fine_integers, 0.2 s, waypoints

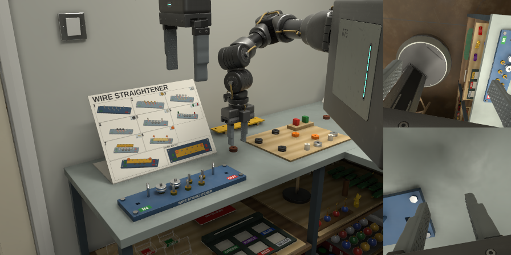R 336 -431 95, 0 0 -100, -79 -62 0, 46. L 457 107 443, 0 -1 -100, 50 -87 0, 110. Base. Camera 396 734 554, 8 -94 -33, -100 -7 -3
33588,-43086,9496,-28264,13713,7,4553,45689,10675,44253,30311,8060,-27,11000,0,0,0

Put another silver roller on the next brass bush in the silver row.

25101,-49247,9459,-28197,13772,33,4553,45706,10627,44264,30361,8023,-26,11000,1,-2,-6
